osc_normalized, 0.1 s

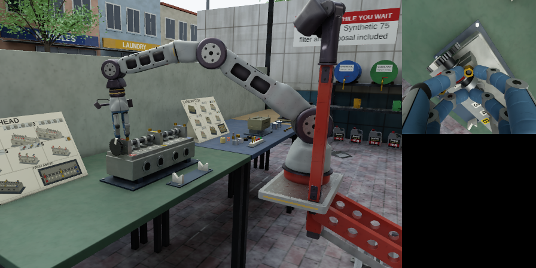R 945 276 198, -5 -6 -100, 81 -58 0, 11, tips 18 -13 147, 18 14 147, -18 7 144, -18 -8 145. Base. Camera 57 1088 441, 53 -83 -20, -84 -54 2

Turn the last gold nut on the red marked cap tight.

[0.022, -0.002, 0.001, 0.001, 0.000, 0.335, 0.82, 0.000, 0.000, 0.000, 0.000, 0.000, 0.000, 0.000, 0.000, 0.000, 0.000, 0.000, 0.000, 0.000, 0.000, 0.000]
